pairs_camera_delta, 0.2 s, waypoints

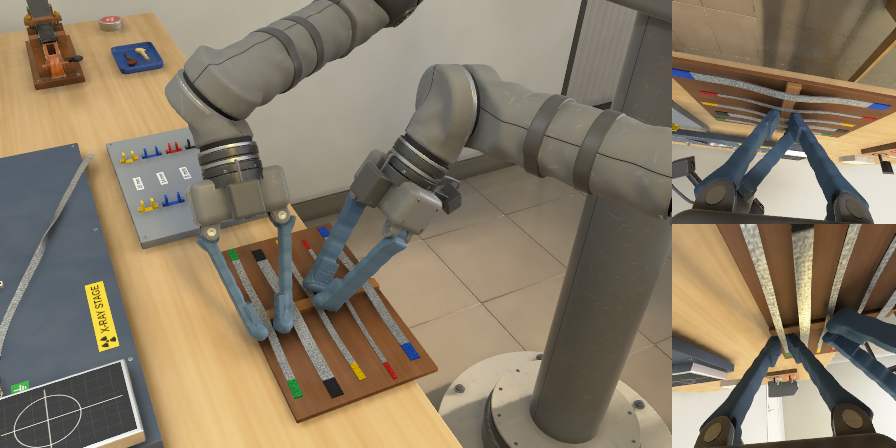R -71 106 692, 23 97 4, 92 -23 31, 10. L -13 74 733, -56 79 26, 41 54 -73, 15. Camera 520, 0 -80 -59

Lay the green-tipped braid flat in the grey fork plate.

R: position x=+0 y=-1 z=-1 rotation rx=+0.1 ry=-0.1 rz=+0.2 grip=-1 | L: position x=+0 y=+1 z=+1 rotation rx=+0.1 ry=+0.0 rz=-0.1 grip=-10
